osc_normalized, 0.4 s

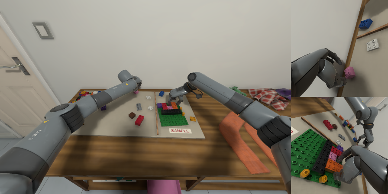R 670 -161 45, 12 0 -99, 12 99 2, 15, tips 17 24 123, 25 67 125, 6 45 64, -14 43 57. L 828 119 65, 36 21 -91, -80 58 -18, 26, tips 16 -17 124, 26 -76 124, 6 -44 75, -13 -40 66. Base. Head 3 38. Camera 136 4 505, 79 4 -61, 5 -100 0

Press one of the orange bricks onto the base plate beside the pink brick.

[-0.010, -0.008, -0.068, 0.000, 0.000, 0.000, 0.99, 0.011, 0.095, -0.044, -0.010, -0.100, -0.056, 0.000, 0.000, -0.006, 0.000, 0.001, -0.002, 0.000, 0.000, 0.000, 0.000, 0.000, 0.000, 0.45, 0.000, 0.000, 0.000, 0.000, 0.000, 0.000, 0.000, 0.000, 0.000, 0.000, 0.000, 0.000, 0.000, 0.000, 0.000, 0.000, 0.000]
